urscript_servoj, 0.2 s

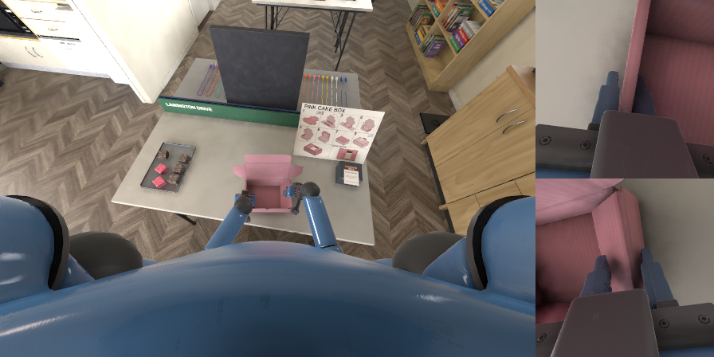R joints -9 -9 97 13 -66 9, 442 -109 61, 33 26 -91, 0 -96 -28, 36. L joints -25 -11 89 -23 -51 34, 443 118 25, 54 8 -84, 1 -100 -9, 16. Torso joints 774. Base. Head 0 63. Camera 90 0 920, 46 0 -89, 0 -100 0
servoj([-0.1634, -0.1594, 1.6872, 0.2274, -1.1548, 0.1603]) # right
rq_move(157) # right
servoj([-0.4422, -0.1904, 1.5454, -0.3985, -0.8961, 0.5999]) # left
rq_move(211) # left
set_torso([0.774])
set_base([0.000, 0.000, 0.0000])
set_head([0.0003, 1.0999])

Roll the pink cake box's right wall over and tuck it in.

servoj([-0.2727, -0.1766, 1.6715, 0.0281, -1.0568, 0.2981]) # right
rq_move(158) # right
servoj([-0.4578, -0.1799, 1.5030, -0.4625, -0.8784, 0.6543]) # left
rq_move(226) # left
set_torso([0.773])
set_base([0.000, 0.000, -0.0005])
